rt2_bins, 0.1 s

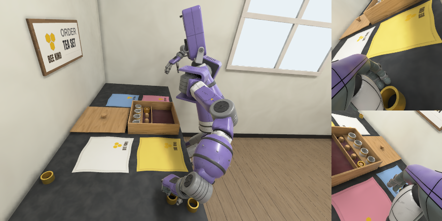R 365 -260 283, 0 0 -100, 53 85 0, 96, tips 15 -12 123, 21 106 124, 4 106 125, -13 107 122. L -70 603 32, 0 0 -100, -90 43 0, 57, tips 15 -11 125, 24 -83 126, 6 -83 125, -10 -40 66. Base. Camera -171 985 648, 36 -79 -49, -88 -46 10

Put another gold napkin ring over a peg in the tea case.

0 128 128 128 128 128 128 0 128 128 128 128 128 128 128 128 128 128 128 128 128 128 128 128 128 128 129 128 125 128 128 130 128 128 130 128 128 128 128 128 128 128
